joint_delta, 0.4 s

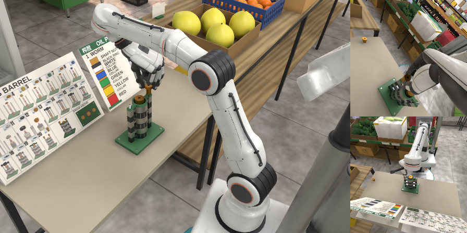R joints 15 27 68 -88 156 76, 526 -223 238, 0 -1 -100, -95 -31 0, 12, tips 21 43 176, 22 88 178, 10 64 89, -15 61 79, -31 60 72. Torso joints 406. Base. Camera 73 635 959, 27 -69 -67, -91 -41 6

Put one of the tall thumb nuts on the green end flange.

R501504493488516486505t500496500i500502499m500500500r500500500l501500500 B500500500
